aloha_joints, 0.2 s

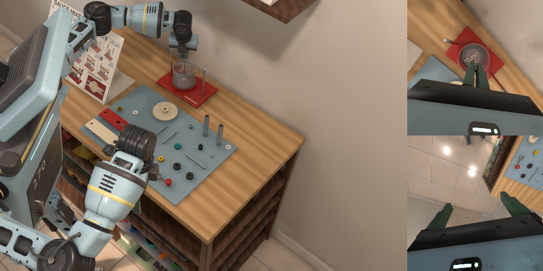R joints 110 25 -69 94 -76 115 -106, 418 -112 398, 0 1 -100, 0 100 1, 110. L joints 106 81 -102 74 78 -84 -97, 393 696 178, 1 25 -97, 100 -1 0, 6. Torso joints 513. Base. Camera 626 -758 1450, -6 63 -77, 99 15 5
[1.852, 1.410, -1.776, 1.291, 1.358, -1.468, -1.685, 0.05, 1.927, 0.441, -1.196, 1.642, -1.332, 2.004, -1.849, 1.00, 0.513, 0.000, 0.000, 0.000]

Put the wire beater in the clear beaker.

[1.817, 1.404, -1.784, 1.269, 1.366, -1.425, -1.691, 0.00, 1.927, 0.441, -1.196, 1.641, -1.332, 2.004, -1.849, 1.00, 0.513, 0.000, 0.000, 0.000]
